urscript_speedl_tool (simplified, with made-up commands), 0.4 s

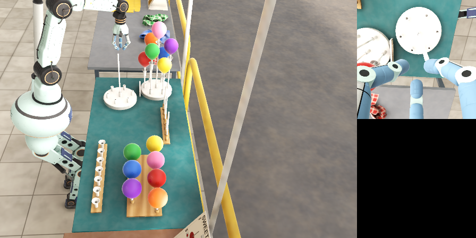R -260 1032 1837, 0 100 -7, -94 3 35, 24, tips 0 -20 146, 17 10 147, -18 10 146. Base. Camera 1435, 5 65 76, 100 -8 0

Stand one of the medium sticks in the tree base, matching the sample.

speedl(in_tool([0.008, -0.188, 0.039, -0.01, -0.02, 0.21]), a=5)
rq_move(211)
set_thumb([0.000, 0.000, 0.000])
set_index([0.000, 0.000, 0.000])
set_middle([0.000, 0.000, 0.000])
set_base([0.000, 0.000, 0.000])
